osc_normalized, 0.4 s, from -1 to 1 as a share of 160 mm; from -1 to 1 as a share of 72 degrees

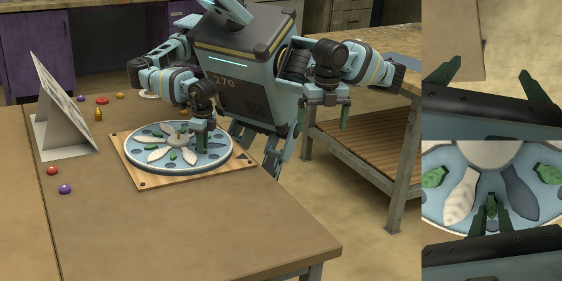R 438 89 47, 0 0 -100, -98 -20 0, 21. L 422 496 243, 0 0 -100, -69 72 0, 110. Base. Camera 1612 986 835, -72 -53 -46, -60 80 1

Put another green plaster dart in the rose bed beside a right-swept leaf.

[0.001, -0.004, -0.006, 0.001, -0.002, 0.007, 0.71, 0.000, 0.000, 0.000, 0.000, 0.000, 0.000, -1.00, 0.000, 0.000, 0.000]
